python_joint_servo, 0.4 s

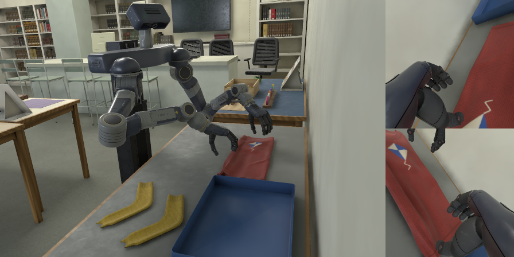R joints 58 72 -102 119 38 -46 35, 458 -90 101, 22 7 -97, 75 62 21, 56, tips 15 11 124, 21 82 125, 4 82 125, -13 83 122, -28 84 110. L joints 54 32 -58 107 39 -72 -12, 524 175 101, 21 -5 -98, -84 49 -21, 56, tips 15 -11 124, 21 -82 125, 4 -83 126, -13 -83 122, -28 -84 110. Torso joints 550. Base. Camera 934 -1154 599, -48 82 -32, 87 49 -5
right.servo_j([1.012, 1.258, -1.788, 2.073, 0.668, -0.808, 0.614])
right.gripper.move(0.056)
right.move_thumb(0.015, 0.011, 0.124)
right.move_index(0.021, 0.082, 0.125)
right.move_middle(0.004, 0.082, 0.125)
right.move_ring(-0.013, 0.083, 0.122)
right.move_little(-0.028, 0.084, 0.110)
left.servo_j([0.938, 0.566, -1.018, 1.865, 0.682, -1.257, -0.215])
left.gripper.move(0.056)
left.move_thumb(0.015, -0.011, 0.124)
left.move_index(0.021, -0.082, 0.125)
left.move_middle(0.004, -0.083, 0.126)
left.move_ring(-0.013, -0.083, 0.122)
left.move_little(-0.028, -0.084, 0.110)
torso.move(0.550)
base.move(0.000, 0.000, 0.000)

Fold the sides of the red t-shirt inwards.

right.servo_j([0.821, 1.423, -1.770, 1.954, 1.032, -0.733, 0.387])
right.move_index(0.021, 0.083, 0.125)
right.move_ring(-0.012, 0.083, 0.122)
right.move_little(-0.028, 0.085, 0.110)
left.servo_j([0.833, 0.750, -1.001, 1.703, 0.903, -1.303, -0.315])
left.move_middle(0.004, -0.083, 0.125)
